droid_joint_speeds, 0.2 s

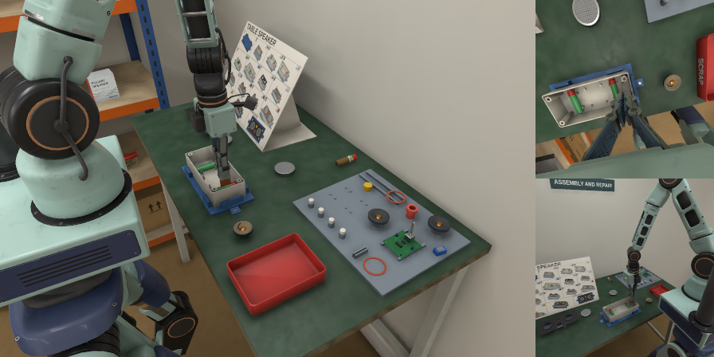R joints -17 31 18 136 -35 19 61, 306 170 96, 0 -4 -100, 8 -100 4, 0. Torso joints 414. Base. Camera 119 -537 635, 31 72 -62, 91 -42 -3

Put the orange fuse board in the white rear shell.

[-0.26, 0.26, -0.30, -0.05, -0.18, -0.25, 0.18, 1.00, 0.000, 0.000, 0.000, 0.00]
